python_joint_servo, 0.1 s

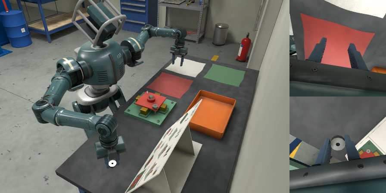R joints 94 43 -86 71 -90 97 -131, 563 -307 84, 1 -1 -100, 36 93 0, 31. L joints 84 126 -71 123 -75 99 -72, 182 506 112, 3 -7 -100, 94 34 0, 50. Torso joints 315. Base. Camera 1071 -571 819, -61 53 -58, 66 75 -1
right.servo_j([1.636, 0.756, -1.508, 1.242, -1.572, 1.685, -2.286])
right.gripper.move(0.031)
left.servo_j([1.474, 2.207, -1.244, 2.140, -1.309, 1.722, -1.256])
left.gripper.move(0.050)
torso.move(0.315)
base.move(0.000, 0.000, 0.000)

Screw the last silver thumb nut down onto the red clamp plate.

right.servo_j([1.659, 0.785, -1.484, 1.438, -1.534, 1.727, -2.225])
right.gripper.move(0.000)
left.servo_j([1.474, 2.207, -1.243, 2.139, -1.309, 1.722, -1.256])
